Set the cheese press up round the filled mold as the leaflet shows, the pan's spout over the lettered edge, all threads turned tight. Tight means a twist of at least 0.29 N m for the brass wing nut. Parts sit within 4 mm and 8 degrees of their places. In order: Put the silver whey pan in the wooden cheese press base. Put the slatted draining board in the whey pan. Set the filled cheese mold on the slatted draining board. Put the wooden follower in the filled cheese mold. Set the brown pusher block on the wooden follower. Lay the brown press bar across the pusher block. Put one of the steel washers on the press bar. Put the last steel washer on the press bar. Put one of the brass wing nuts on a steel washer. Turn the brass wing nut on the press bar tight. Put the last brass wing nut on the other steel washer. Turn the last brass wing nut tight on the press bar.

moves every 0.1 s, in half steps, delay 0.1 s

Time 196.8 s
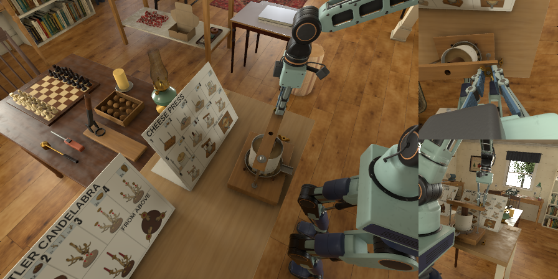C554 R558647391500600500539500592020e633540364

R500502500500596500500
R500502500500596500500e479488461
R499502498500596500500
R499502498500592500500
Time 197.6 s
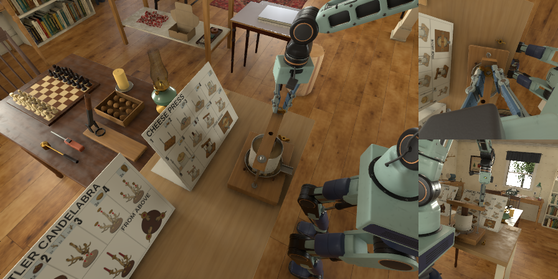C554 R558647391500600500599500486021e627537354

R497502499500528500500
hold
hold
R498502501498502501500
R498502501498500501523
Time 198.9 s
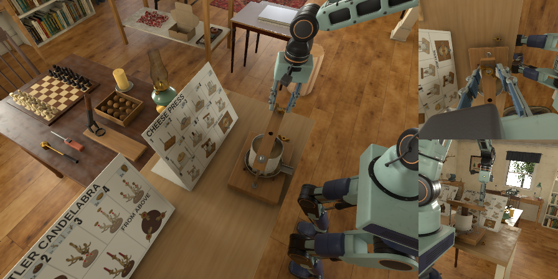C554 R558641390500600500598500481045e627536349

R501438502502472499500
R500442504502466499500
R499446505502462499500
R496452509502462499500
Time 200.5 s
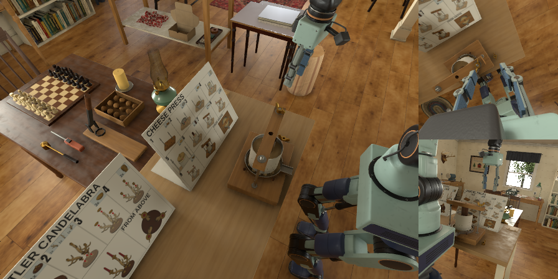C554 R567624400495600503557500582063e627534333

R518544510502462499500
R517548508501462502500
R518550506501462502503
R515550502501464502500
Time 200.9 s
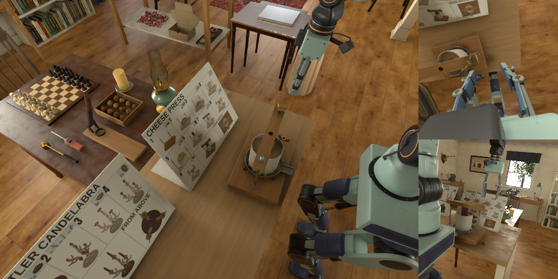C554 R571633402494600502534500594066e628534337

R514552501501464502500
R515554498502462503500
R516554495502462503500
R513554494501464502500e508504528
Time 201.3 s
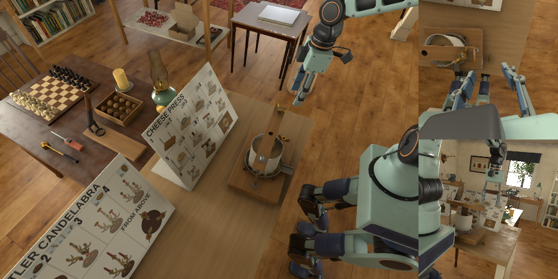C554 R574646401491600500502500600066e631534342

R510556496500462500503e511506540
R506558499501462502500
R505558501501462502500
R505558501501462502500
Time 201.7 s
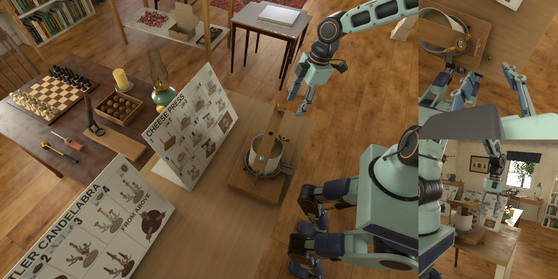C554 R576658401490599497476500597069e634537353

R504558502499464503500
R503558501499464503500
R501558502501462502500
R501560502501462502500e500530561
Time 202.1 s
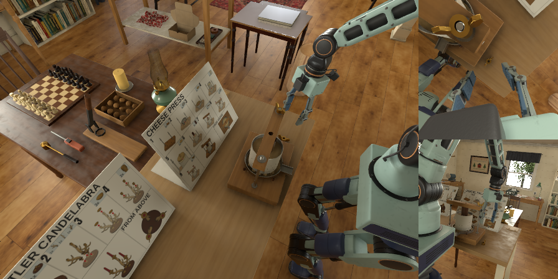C554 R576671401490599494450500586069e638542369

R503562501501462502500
R502562499500462500500
R502560499498464501500
R500560500499464503500
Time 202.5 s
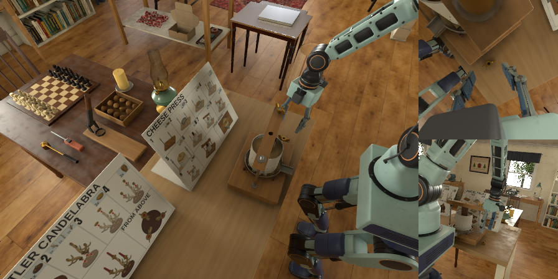C554 R577684401491599490427501568069e637551383

R501554502501468502500e503544555
R500530500500480500500
R500508500
hold
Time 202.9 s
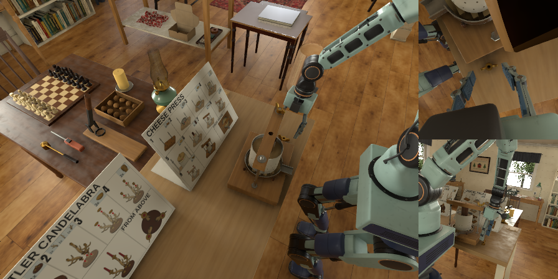C554 R577692401492599488417500555069e638557391

hold
R499514498
R496528498500502500500e494518520
R496534498e498526527
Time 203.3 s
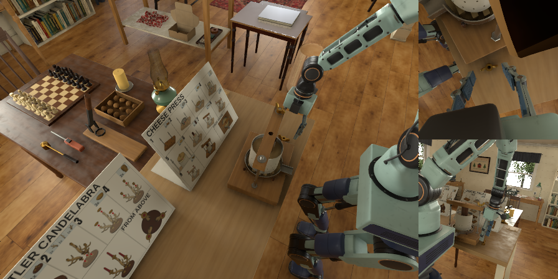C554 R576695401492599488417500556069e637559393

R499534498e497524525
R500532500e497524523
R500528500e502526522
R500518500e504516514
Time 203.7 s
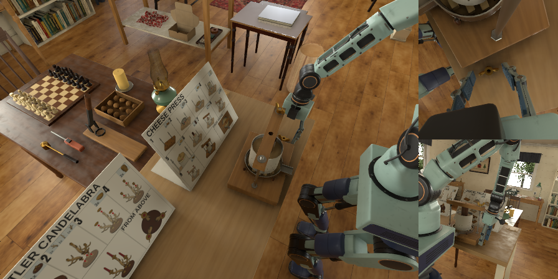C554 R576702401492599488417500556069e637565398

Re500504504
hold
R500498500500500500475
hold
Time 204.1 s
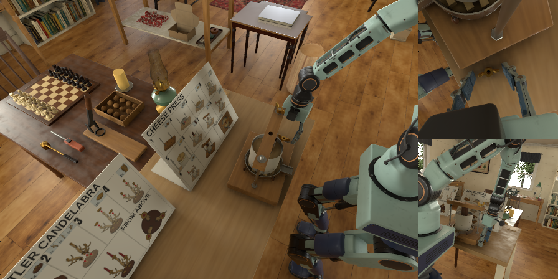C554 R576702401492599488417500556068e637566399

R500500500
hold
hold
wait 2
R500500500500500500490
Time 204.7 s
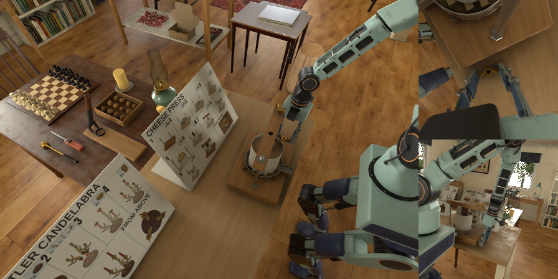C554 R576702401492599488417500556051e637566399

hold
hold
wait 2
R500478500
R500454500
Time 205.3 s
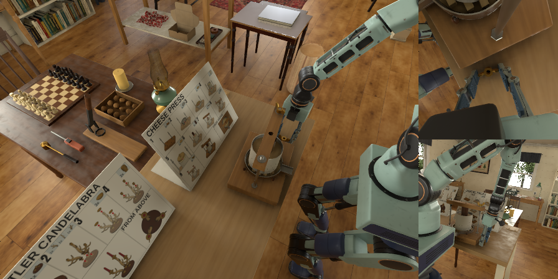C554 R576701401492599488417500556050e638565398

R502430499
R500416500500500500500
R500404500
R500400500e532458445
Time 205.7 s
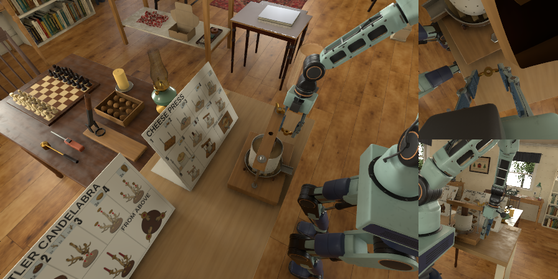C554 R576682400492599489417500556050e645556388

R500398500e527460444
R498396501e526464442
R498398501
R499396498
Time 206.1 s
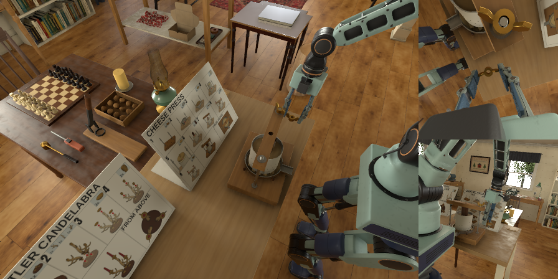C554 R576663401492599489417499556050e651547375

R494398490
R484406477
R466430453
R453452430
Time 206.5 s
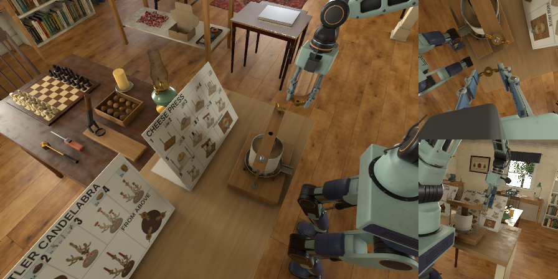C554 R574642397492599489418500557050e651542364

R440466422
R434476423
R433480421
R437482419
